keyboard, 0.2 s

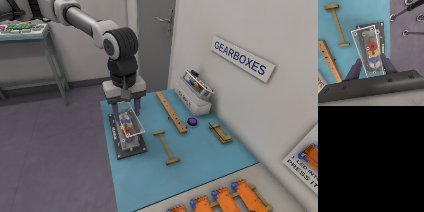R -84 355 389, 0 100 0, -90 0 -44, 55. Base. Camera 444, 3 63 78, 100 -5 0

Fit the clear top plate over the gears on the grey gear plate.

> a7 f3 w2 e3 x3
